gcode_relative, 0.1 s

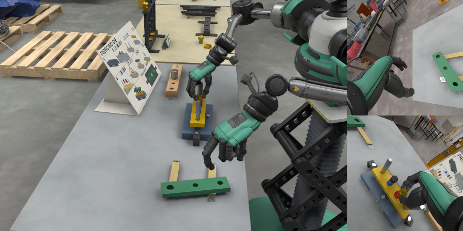R 446 -141 111, 1 0 -100, 98 21 1, 19, tips 15 29 124, 23 64 125, 6 63 125, -11 42 56, -22 42 51. L 496 397 216, 0 1 -100, -98 -19 0, 66, tips 15 -6 125, 24 -87 125, 6 -87 126, -10 -40 66, -22 -39 59. Base. Camera 732 1115 782, -13 -85 -51, -99 14 0

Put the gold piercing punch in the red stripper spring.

T1 G91 G1 X0.0 Y0.0 Z0.0 A0.0 B0.0 C0.0 S4.8
T1 M100 (thumb) -0.3 -8.6 3.0
T1 M100 (index) 0.7 3.9 1.4
T1 M100 (middle) 0.1 4.0 1.9
T2 G91 G1 X0.0 Y0.0 Z0.0 A0.0 B0.0 C0.0 S65.8
